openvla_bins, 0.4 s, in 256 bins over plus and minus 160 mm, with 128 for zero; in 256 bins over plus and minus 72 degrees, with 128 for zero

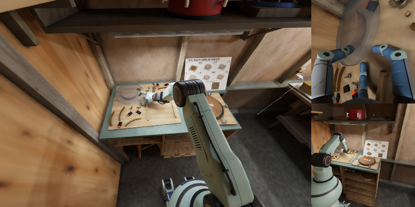R -122 -50 915, -76 -3 65, 41 75 51, 46, tips 0 -31 147, 27 16 147, -27 16 147. Base. Head -5 50. Camera 707, 0 -64 -77

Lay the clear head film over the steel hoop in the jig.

125 129 132 128 128 128 79 128 130 128 125 127 128 130 127 128 128 128 128 128 128
